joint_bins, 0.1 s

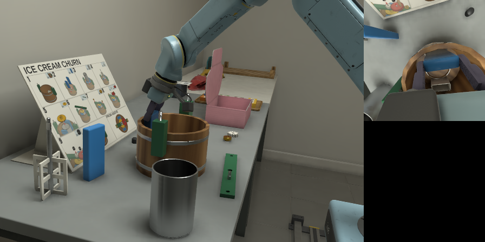R joints 22 40 1 91 6 33 -42, 654 -202 147, 37 0 -93, 0 -100 0, 59. Torso joints 515. Base. Camera 319 650 407, 26 -92 -28, -95 -29 7

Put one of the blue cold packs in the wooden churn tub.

128 128 128 128 128 128 128 255 128 128 128 128
